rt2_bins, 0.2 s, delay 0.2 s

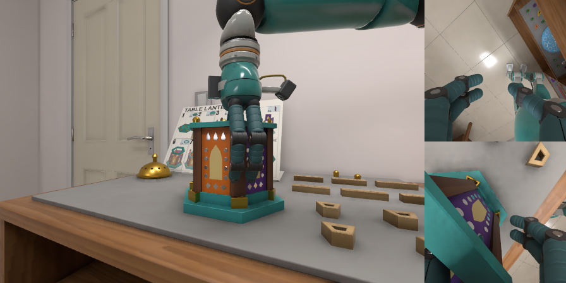R 417 -188 84, 2 1 -100, -94 33 -1, 41, tips 0 -30 146, 12 29 147, -12 29 147. L 326 324 234, 0 0 -100, 0 -100 0, 35, tips 0 27 145, 12 -25 146, -12 -25 146. Base. Head -25 0. Camera 179 -37 122, 91 -42 0, -42 -91 0

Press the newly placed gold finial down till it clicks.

0 129 127 158 128 128 128 171 128 128 128 128 128 128 128 128 128 128 128 128 128 128 128 183 128 128 128 128 128 128 128 128 128 128 128 128 128 128
